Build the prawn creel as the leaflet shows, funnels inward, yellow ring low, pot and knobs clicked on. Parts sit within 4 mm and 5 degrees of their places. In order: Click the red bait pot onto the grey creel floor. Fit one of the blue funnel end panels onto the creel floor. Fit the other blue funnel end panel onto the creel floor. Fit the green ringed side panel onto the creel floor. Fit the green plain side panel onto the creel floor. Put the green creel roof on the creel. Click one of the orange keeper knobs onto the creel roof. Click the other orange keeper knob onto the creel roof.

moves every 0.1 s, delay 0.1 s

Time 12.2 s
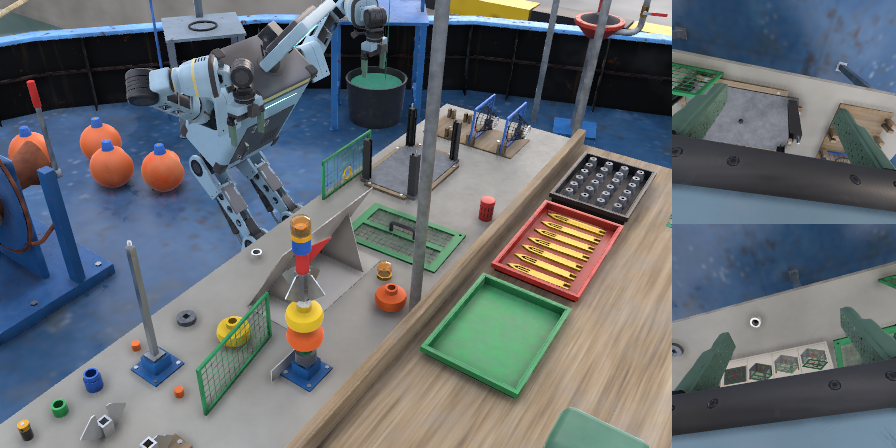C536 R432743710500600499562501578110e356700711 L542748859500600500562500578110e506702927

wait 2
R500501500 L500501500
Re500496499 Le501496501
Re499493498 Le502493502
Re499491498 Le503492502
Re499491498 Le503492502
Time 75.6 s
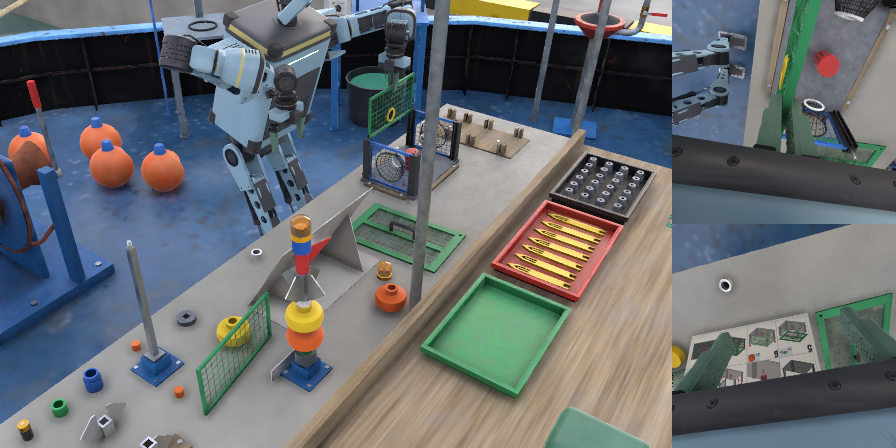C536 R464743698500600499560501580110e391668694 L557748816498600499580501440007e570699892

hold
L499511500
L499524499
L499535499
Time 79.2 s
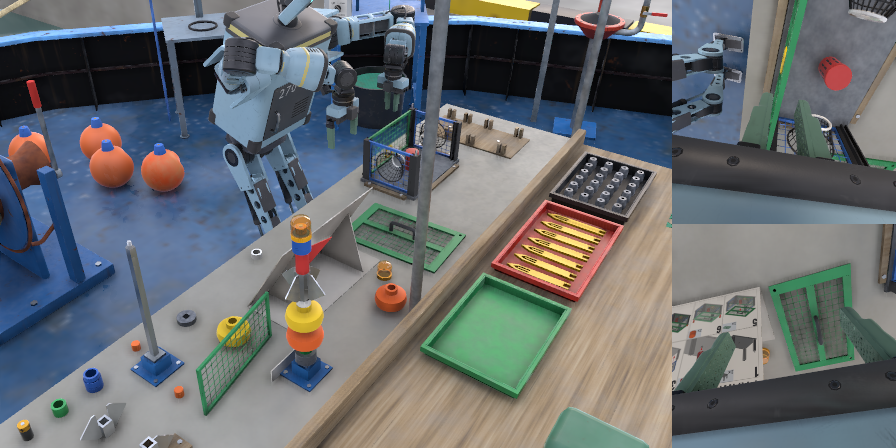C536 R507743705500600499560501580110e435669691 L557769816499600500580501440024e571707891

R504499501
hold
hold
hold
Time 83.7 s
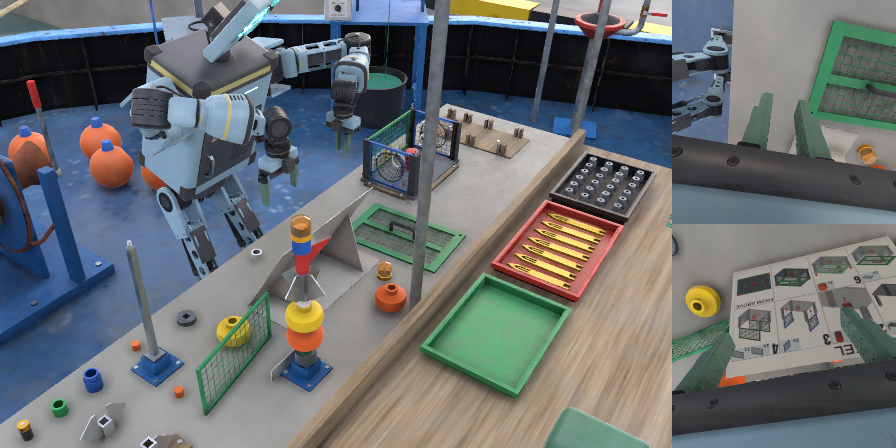C536 R462743625500600499560500580110e389671610 L508769735499600500580501440024e523707811

B503474501
B503471500
B503469500
B504468500
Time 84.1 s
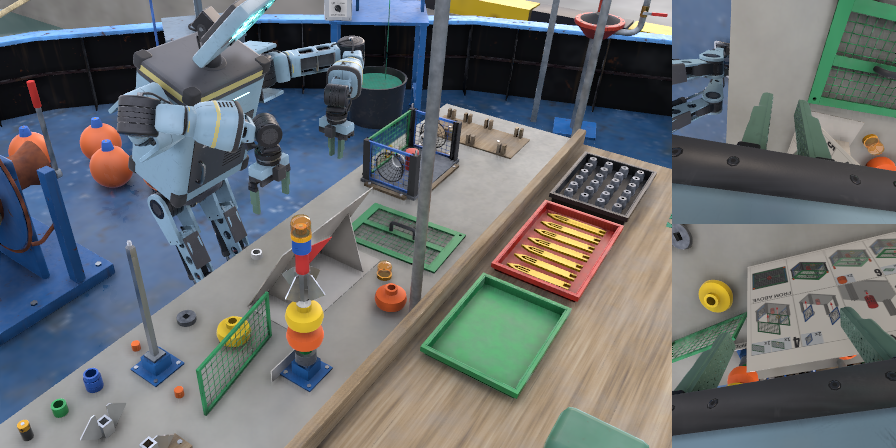C536 R456743615500600499560500580110e384671600 L502769725499600500580501440024e517707802

B504467500
B504465500
B504464501
B504463501
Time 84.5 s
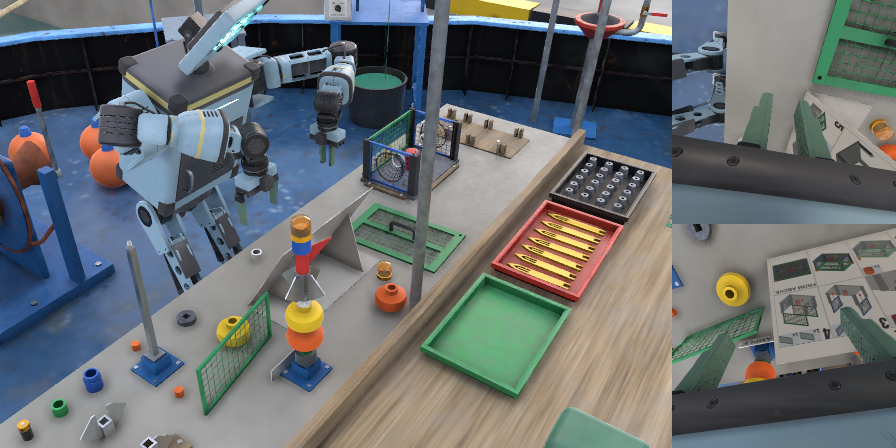C536 R448743602500600499560500580110e376671588 L495769712499600500580501440024e510707789

B505462500
B505461500
B505460501
B504460501
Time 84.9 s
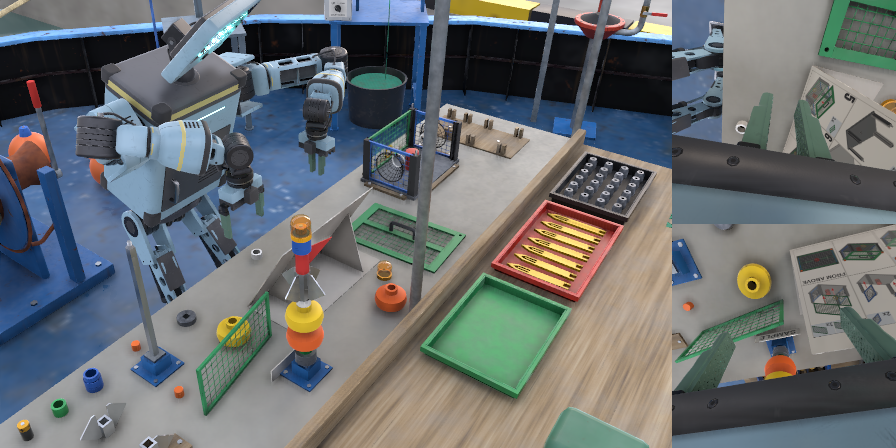C536 R440743587500600499559500580110e368671574 L487769698499600500580501440024e502707775

B504460500
B505459500
B505459500
B505460501
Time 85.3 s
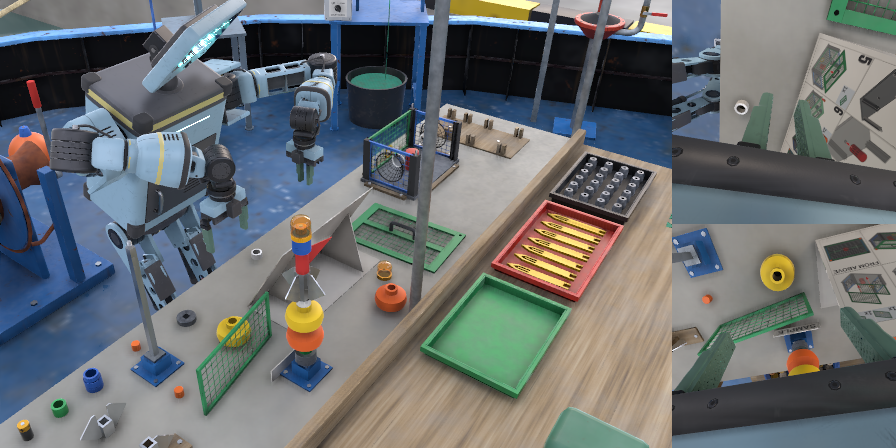C536 R431743572500600499559500581110e360671558 L477769683499600500580501441024e492707760

B504461501
B504462500
B504463500
B505464500
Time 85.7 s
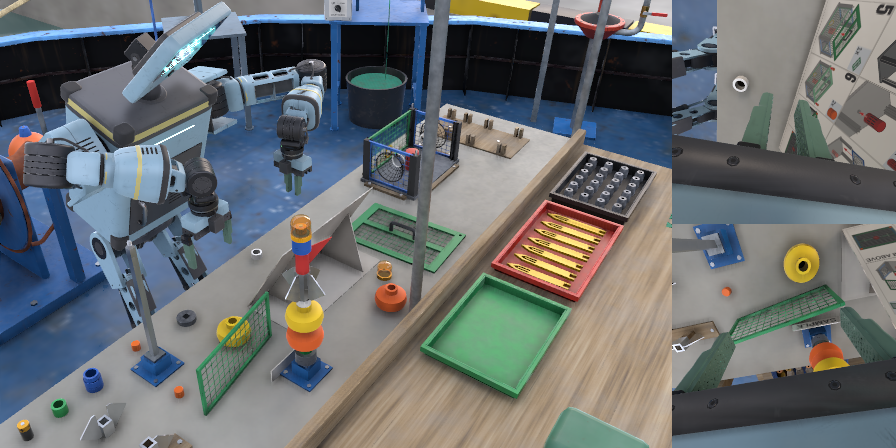C536 R422743558500600499559500581110e351671544 L469769668499600500580501441024e484707745

B504464501
B504466500
B504468500
B504469500
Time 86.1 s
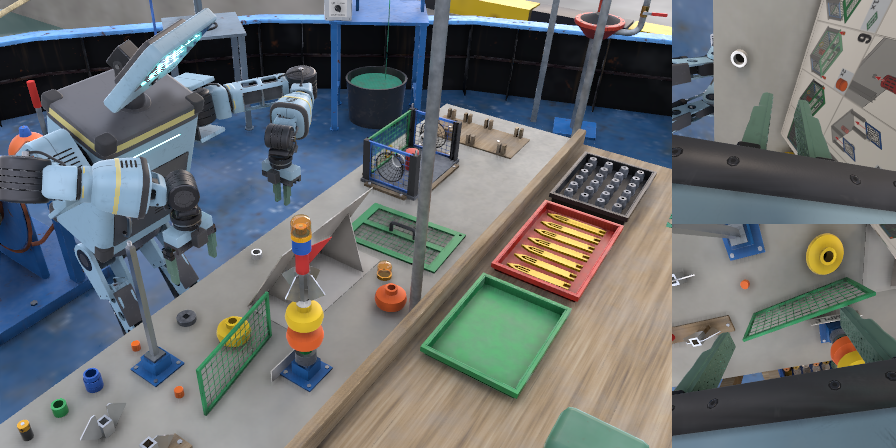C536 R415743544500600499559500581110e343671530 L461769655499600500580501441024e476707732

B503471501
B503473501
B503476500
B503478500
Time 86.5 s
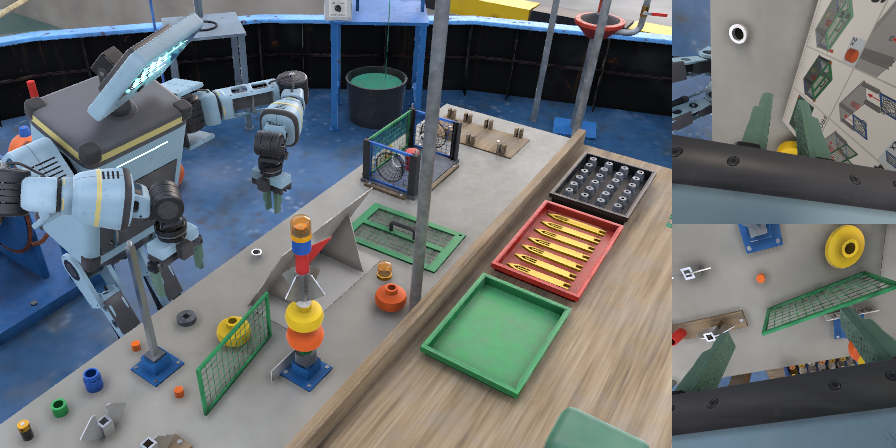C536 R409743534500600499559500581110e337671519 L455769644499600500581501441024e469707721

B502480500
B502482500
B502484500
B501487500
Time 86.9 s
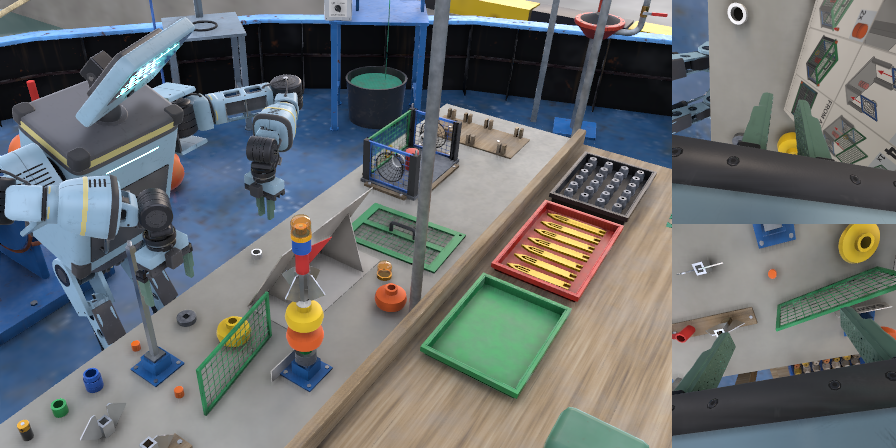C536 R405743526500600499559500581110e333671511 L451769637499600500581501441024e465707713

B501490500
B501493500
B501496500
hold
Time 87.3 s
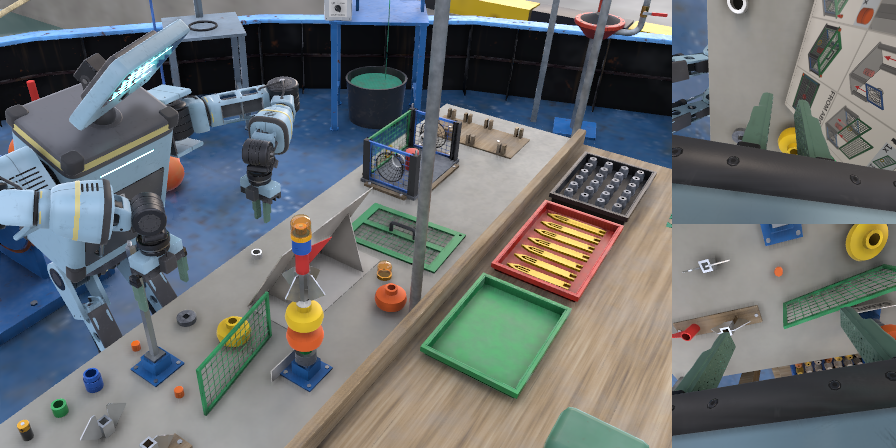C536 R403743523500600499559500581110e330671507 L449769633499600500581501441024e462707709

hold
hold
R495500493e493507494 L497498490500499500500
R489500484e486513489 L493496477500498500503
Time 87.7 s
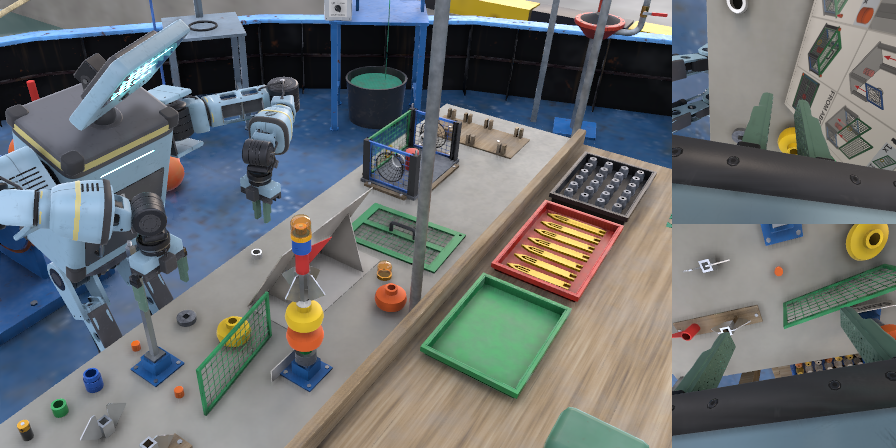C536 R403743523500600499559500581110e330671507 L449769633499600500581501441024e462707709

R483501475e479513488 L490494463500498500500
R481500472e477510490 L488493455500497499500
R484500476 L487492452500497499500
R489500483 L486492451500497500500
